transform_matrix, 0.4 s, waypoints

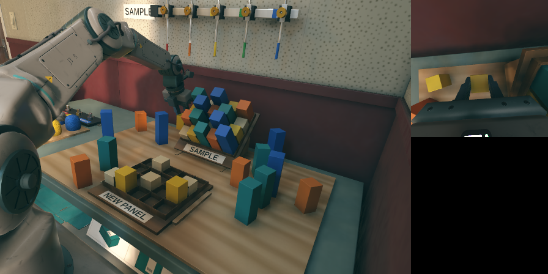R 781 274 94, 40 -1 -92, 0 -100 0, 37. Base. Camera 10 -317 408, 79 49 -38, 55 -83 7
matrix: 0.918 -0.002 0.397 0.781 0.000 -1.000 -0.005 0.274 0.397 0.005 -0.918 0.094; gripper: 0.037
base: 0.000 0.000 0.000

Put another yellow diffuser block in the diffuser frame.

matrix: 0.895 0.226 0.384 0.734 0.212 -0.974 0.079 0.259 0.392 0.011 -0.920 0.202; gripper: 0.022
